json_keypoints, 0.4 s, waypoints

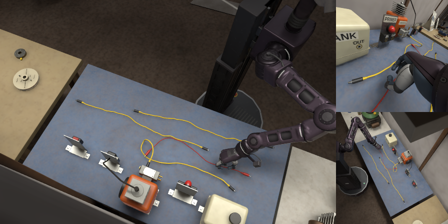R 203 -519 60, 23 -25 -94, -74 -68 0, 8, tips 15 25 90, 15 54 92, 5 36 62, -9 33 56, -18 33 49. Base. Camera 180 -891 1197, -27 32 -91, 74 68 2
{"arm": {"points": [175.2, -489.0, 172.4, 213.3, -509.6, 59.6, 192.7, -528.6, 59.6], "thumb": [14.6, 24.6, 90.5], "index": [14.6, 54.1, 91.6], "middle": [5.5, 36.5, 62.0], "ring": [-8.5, 33.5, 55.5], "little": [-18.3, 33.3, 49.5]}, "base": [0.0, 0.0, 0.000]}

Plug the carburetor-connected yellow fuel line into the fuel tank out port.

{"arm": {"points": [172.7, -521.0, 178.2, 215.5, -523.4, 65.2, 205.0, -549.6, 65.3], "thumb": [14.5, 24.1, 90.4], "index": [14.8, 54.4, 91.3], "middle": [5.5, 36.4, 62.1], "ring": [-8.6, 33.4, 55.5], "little": [-18.0, 33.3, 48.8]}}
